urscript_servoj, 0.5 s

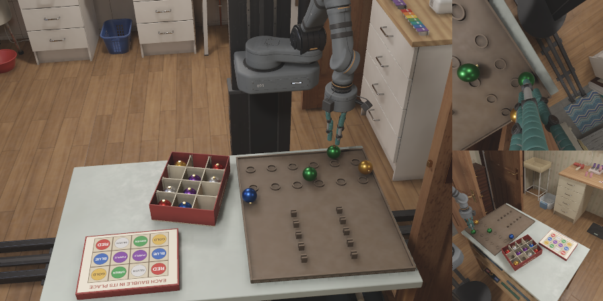R joints -73 62 24 129 -9 34 84, 379 202 94, -3 -1 -100, -99 -15 3, 22. Torso joints 774. Base. Camera 1796 -216 1164, -79 3 -61, 7 100 -4
servoj([-1.2677, 1.0777, 0.4172, 2.2474, -0.1514, 0.5915, 1.4598])
rq_move(212)
set_torso([0.774])
set_base([0.000, 0.000, 0.0000])

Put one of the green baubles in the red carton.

servoj([-1.2928, 1.1133, 0.4695, 2.2860, -0.1064, 0.4540, 1.4778])
